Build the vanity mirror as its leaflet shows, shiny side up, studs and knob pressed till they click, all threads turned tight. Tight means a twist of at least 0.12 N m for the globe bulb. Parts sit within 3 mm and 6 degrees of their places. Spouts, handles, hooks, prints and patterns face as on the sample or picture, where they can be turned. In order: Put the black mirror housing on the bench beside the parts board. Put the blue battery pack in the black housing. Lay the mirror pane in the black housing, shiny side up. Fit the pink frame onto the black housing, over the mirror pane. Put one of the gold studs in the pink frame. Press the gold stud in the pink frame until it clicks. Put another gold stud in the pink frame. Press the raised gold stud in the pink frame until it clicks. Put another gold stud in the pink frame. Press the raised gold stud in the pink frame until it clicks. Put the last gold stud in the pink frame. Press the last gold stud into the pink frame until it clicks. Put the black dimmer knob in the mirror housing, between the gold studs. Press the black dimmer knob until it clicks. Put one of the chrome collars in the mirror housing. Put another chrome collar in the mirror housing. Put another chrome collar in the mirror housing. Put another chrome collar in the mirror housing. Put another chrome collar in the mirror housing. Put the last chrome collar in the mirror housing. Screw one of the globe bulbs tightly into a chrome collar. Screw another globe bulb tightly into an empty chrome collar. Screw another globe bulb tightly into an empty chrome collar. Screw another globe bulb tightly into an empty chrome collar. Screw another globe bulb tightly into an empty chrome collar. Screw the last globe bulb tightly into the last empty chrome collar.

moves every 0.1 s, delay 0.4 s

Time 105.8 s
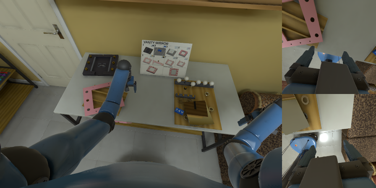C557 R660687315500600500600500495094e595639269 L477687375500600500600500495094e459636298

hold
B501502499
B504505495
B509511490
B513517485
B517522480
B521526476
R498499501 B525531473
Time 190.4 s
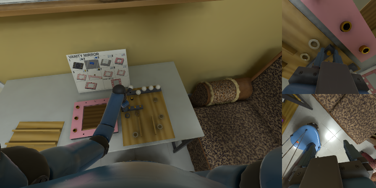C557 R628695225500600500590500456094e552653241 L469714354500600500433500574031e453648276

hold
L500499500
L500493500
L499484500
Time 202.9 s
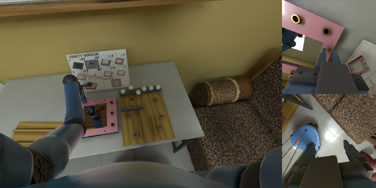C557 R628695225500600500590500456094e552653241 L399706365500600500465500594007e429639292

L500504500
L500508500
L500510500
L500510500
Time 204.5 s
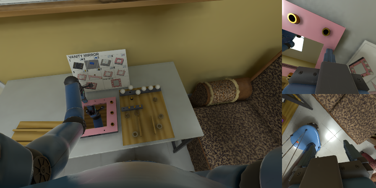C557 R628696226500600500590501456094e550654244 L397709368499600501465499594000e426638296

L500499500
L500493500
L500491500
hold
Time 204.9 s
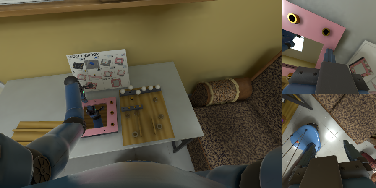C557 R628695226500600500590500456094e551654242 L398709366500600500465500594000e428638293

hold
hold
hold
hold
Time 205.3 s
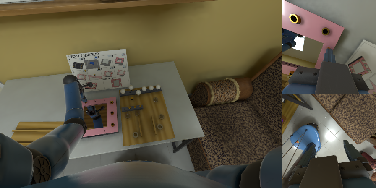C557 R628695225500600500590500456094e552653241 L399707366500600500465500594000e429639292

L499501500
L499501500
hold
hold
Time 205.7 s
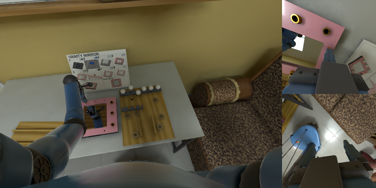C557 R628695225500600500590500456094e552653241 L399707365500600500465500594000e429639292

hold
L500494500
L503487500500501500531
L513484498500503500500
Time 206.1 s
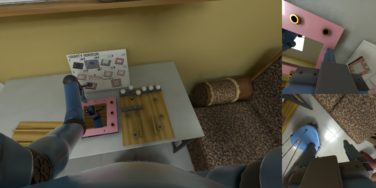C557 R628695225500600500590500456094e552653241 L398707366500600500465500594000e428638292

L525485496500506500500
L538492495500509500500
L546498495500511500500
L548501494500512500500
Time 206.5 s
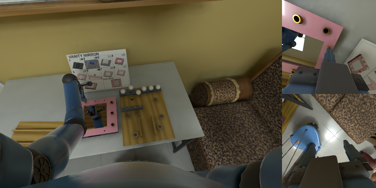C557 R628695225500600500590500456094e552653241 L401703365500600500467500594000e430640291

L548501494500512499500
L549502494499511499500
L549502494499511500500
L548501494500512500500
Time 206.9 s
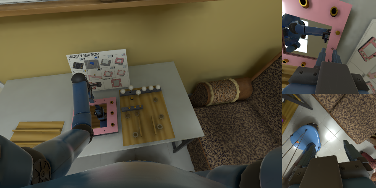C557 R628695225500600500590500456094e552653241 L419700363499600501483499598031e438644285

L548501494500512499500
L549501495500511499500
L549501494500511500500
L548501494500512500500
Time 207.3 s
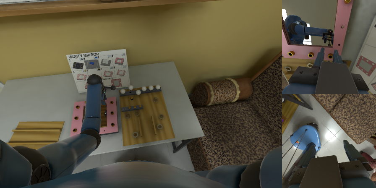C557 R628695225500600500590500456094e552653241 L441701360500600500500500600031e446646281

L547501494500512499500
L544502495500510499500
L537504496500508499500
L523508497500506500500
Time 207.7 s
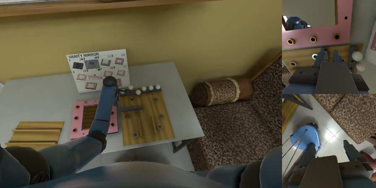C557 R628695225500600500590500456094e552653241 L463702358499600500518500598031e452647279

L511510498
L503507499
L500502500500500499500
hold
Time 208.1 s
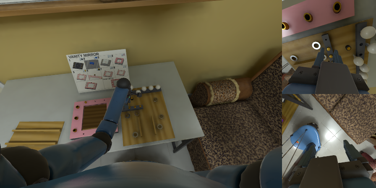C557 R628695225500600500590500456094e552653241 L478704356500600500531500595031e457647279

hold
hold
hold
hold
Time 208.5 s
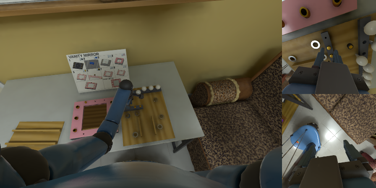C557 R628695225500600500590500456094e552653241 L480706356500600500532500595031e457647279

L501499500
hold
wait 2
L500504500
L499508500
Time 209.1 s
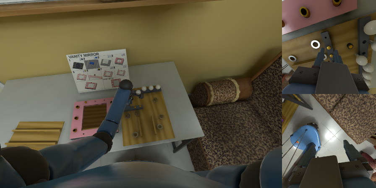C557 R628695225500600500590500456094e552653241 L480705356500600500531500595031e457646279

L499514500
L499517500
L500515500
L500510500
L500505500
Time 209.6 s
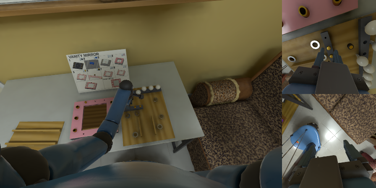C557 R628695225500600500590500456094e552653241 L480708356500600500532500595031e457646279

hold
hold
L500499500500500500469
hold
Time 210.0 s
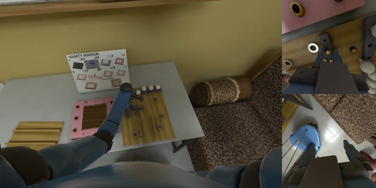C557 R628695225500600500590500456094e552653241 L480714356500600500532500595031e457646280

hold
hold
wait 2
L500499500
L500494500
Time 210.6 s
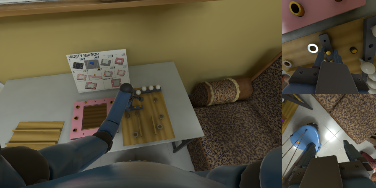C557 R628695225500600500590500456094e552653241 L480714356500600500532500595016e457646280

L500486499
L498476498
L493470495
L480477487
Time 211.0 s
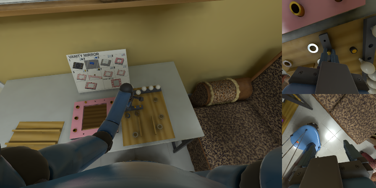C557 R628695225500600500590500456094e552653241 L480713356500600500532500595013e457646280

L467489478
L460496473
L459499472
L459500472
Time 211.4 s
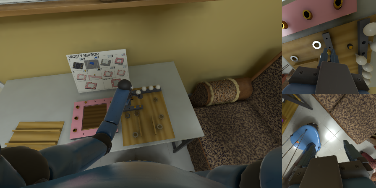C557 R628695225500600500590500456094e552653241 L475702353500600500532500595013e455648276

L459500472
L459500472
L460500473
L459499473500499501500
